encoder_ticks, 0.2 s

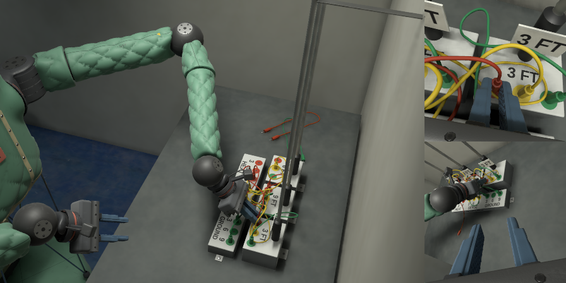R joints 134 72 -121 137 -98 36 68, 631 -206 306, 60 58 -56, 31 -81 -50, 31. L joints 100 36 -110 106 -133 64 85, 891 101 87, 71 0 -71, -1 -100 -1, 11. Torso joints 507. Base. Camera 1032 -835 1249, -21 71 -68, 95 30 1
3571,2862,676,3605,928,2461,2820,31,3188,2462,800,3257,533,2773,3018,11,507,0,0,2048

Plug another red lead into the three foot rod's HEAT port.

3573,2864,677,3607,928,2462,2820,31,3187,2464,803,3259,535,2771,3011,0,507,0,0,2048
